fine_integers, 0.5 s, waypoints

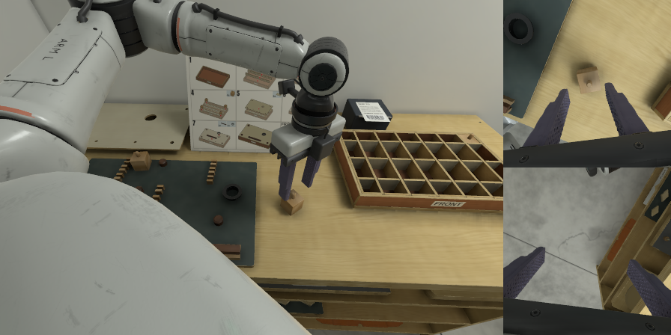R 335 -367 161, 0 0 -100, 53 85 0, 128. L 425 182 89, 0 0 -100, 96 -27 0, 56. Base. Head 41 46. Camera 130 53 467, 52 46 -72, 66 -75 0
33481,-36728,16128,8710,30158,39,12800,42479,18219,8872,-24981,-19037,-79,5556,0,0,0,7217,8029

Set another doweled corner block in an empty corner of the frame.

33482,-36728,16126,8708,30159,37,12800,43053,18559,5404,-24212,-19975,-45,3756,0,0,-2,7211,8029
